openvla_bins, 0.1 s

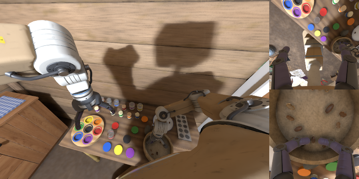R 141 376 651, 0 74 67, -89 30 -33, 18, tips 0 -18 130, 0 17 130. L -165 126 391, 0 74 67, 85 -35 39, 126, tips 0 75 146, 0 -74 147. Base. Head -32 42. Camera 746, 0 -74 -67

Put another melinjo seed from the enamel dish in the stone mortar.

130 118 124 128 128 128 37 128 128 128 128 128 128 128 128 128 128 128 128 255 128 128 128 128 128 128 128 128 128 128 128
